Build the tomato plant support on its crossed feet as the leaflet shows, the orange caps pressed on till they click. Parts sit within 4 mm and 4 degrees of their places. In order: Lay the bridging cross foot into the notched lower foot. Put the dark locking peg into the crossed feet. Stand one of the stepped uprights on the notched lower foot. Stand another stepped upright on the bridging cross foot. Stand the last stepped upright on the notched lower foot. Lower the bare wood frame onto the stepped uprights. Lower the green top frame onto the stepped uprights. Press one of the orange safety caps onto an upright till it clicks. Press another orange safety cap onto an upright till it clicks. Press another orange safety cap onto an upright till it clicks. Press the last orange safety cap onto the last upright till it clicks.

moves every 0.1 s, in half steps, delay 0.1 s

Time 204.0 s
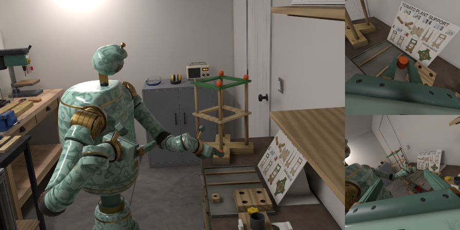C516 R465598537551508585582524448110e389642514 L546658644574548548555500416029e477656679

L541414566500480500500
L542416568500482500500
L544420570500484500500
L544422570500486500500e533466501
L545424571500486500500e532464499
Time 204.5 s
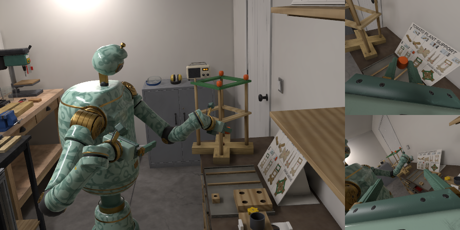C516 R465598537551508585582524448110e389642514 L557639660565548558566500425029e483650679

L543426573500486500500e538460507
L541428576500486500500
L537430582500486500500
L534430584498484501500
L528432589500484500500
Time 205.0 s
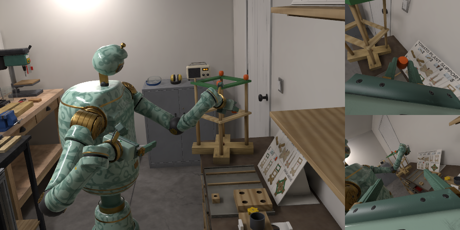C516 R465598537551508585582524448110e389642514 L568618683555550567577500436029e495636682

L522434591500484500500
L516438593500482500500
L509440597500480500500
L502442600502478499500
L496444602502478499500
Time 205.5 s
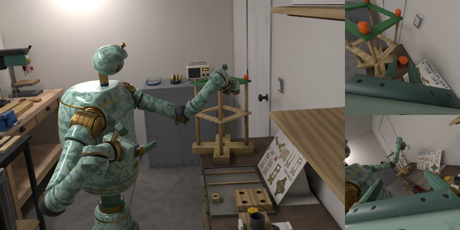C516 R465598537551508585582524448110e389642514 L572603705544550574586500448029e501626689

L488448603502476499500
L481452603502476499500
L471456603503474498500
L464460603503472498500e504476532
L454466603502470499500e503480528
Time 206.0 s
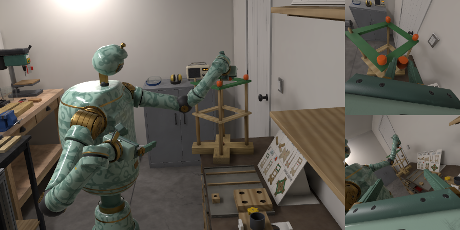C516 R465598537551508585582524448110e389642514 L567590733527549583595500469029e504616700

L446472599501468502500e500484530
L436482596501466502500e496496528
L427492590502466499500e493508525
L415504580500466500500e490522520
L406514569500466500500e490530510
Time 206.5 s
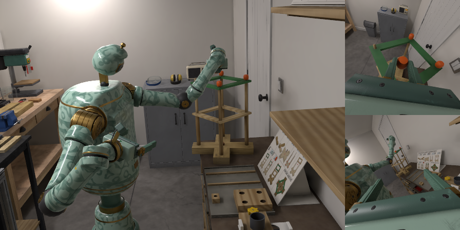C516 R465598537551508585582524448110e389642514 L551585758502548587600500498029e504613708

L403526556498466501500e487540499
L405534542498470501500e488544494
L426532524498476501500
L449524512498484501500
L474512504
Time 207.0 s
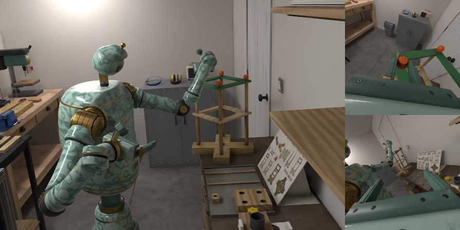C516 R465598537551508585582524448110e389642514 L529592770480550585597500523029e501623709

L488506501
L497502500500498500500
L500500500
hold
hold
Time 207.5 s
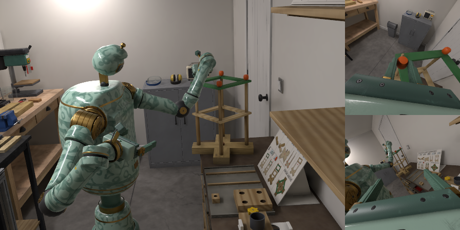C516 R465598537551508585582524448110e389642514 L527593771478550584597501525029e500625709

L494500522499500498500
L489500545
L487502559
L487504557
L492514536500502500500
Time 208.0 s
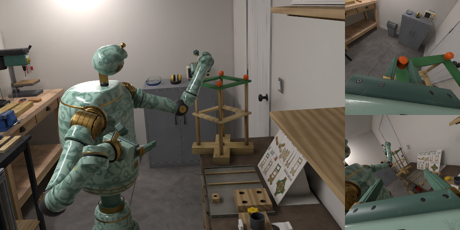C516 R465598537551508585582524448110e389642514 L524593780478550583597500526029e498625715

L495522514
L498526501
L502528499
L500526500
L498522504
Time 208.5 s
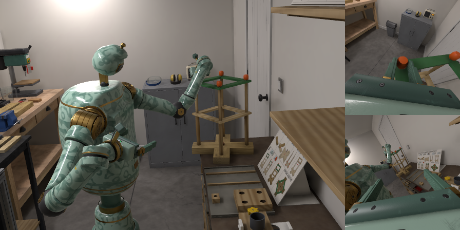C516 R465598537551508585582524448110e389642514 L524600783479550584597500525029e496629718

L498520507
L501526509
L504526509
hold
hold
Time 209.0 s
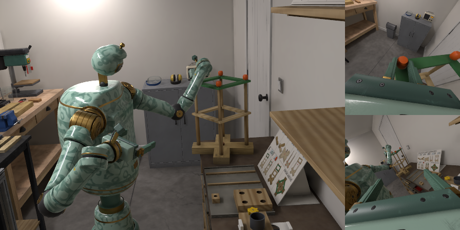C516 R465599536551507585582524448110e389642514 L523600783478548585597499525029e494631718

L506518505
L508512504
L507508502
L506506501
L503502500
hold
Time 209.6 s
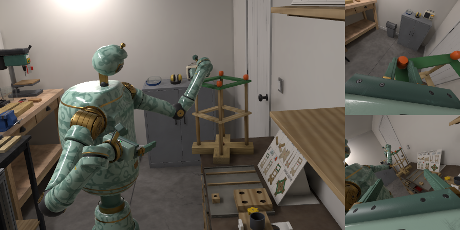C516 R465599537551508585582524448110e389642514 L524600783478549584597500525029e495631718

L500498500
L500496500
L498494501
hold
L499494498
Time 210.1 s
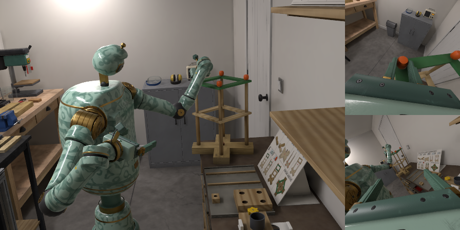C516 R465598537551508585582524448110e389642514 L524600783479550584597500525029e495630717

L499496498
hold
hold
L499502498
L499506498500500500517
hold
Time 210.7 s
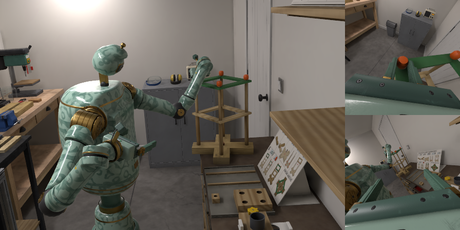C516 R465598537551508585582524448110e389642514 L524600783479550584597500525033e495630717

hold
hold
L500496500
L501476494
L502452486500500500540
L507430480499502498540
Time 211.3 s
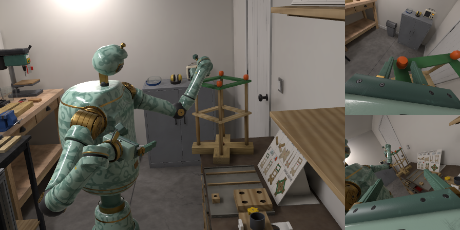C516 R465598537551508585582524448110e389642514 L524599782479550584597500525046e496629717

L512420486499506498540
L509426523497512500524
L504440564494516499500
L499470593494516499500
L496496602494514499500
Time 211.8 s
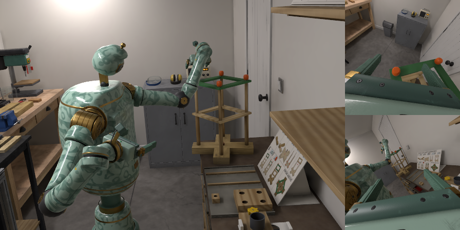C516 R465599537551508585582524448110e389642514 L526581785485553583598500518110e501613720

L492514605496512498500
L491522603496510498500
L492528600497508500500e458494568
L491528593497506500500
L493524572
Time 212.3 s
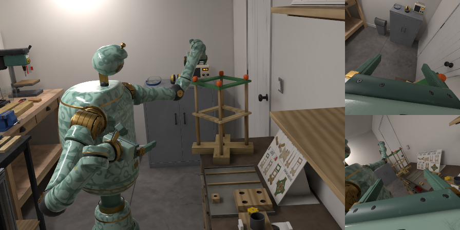C516 R465598537551508585582524448110e389642514 L524584812493557582600500509110e492608738

L495516548499504498500
L499508523
hold
hold
hold
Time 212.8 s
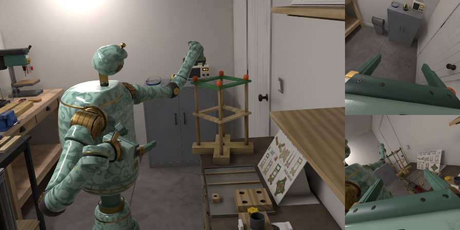C516 R465598537551508585582524448110e389642514 L523587823495558581600500506110e488606744

hold
hold
hold
hold
hold
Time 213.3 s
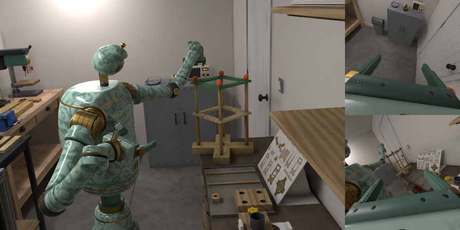C516 R465598537551508585582524448110e389642514 L523587823495558581600500506110e487607744

hold
hold
hold
hold
hold
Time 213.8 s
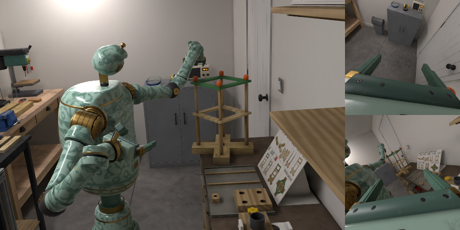C516 R465598537551508585582524448110e389642514 L523587823495558581600500506110e487607744

done
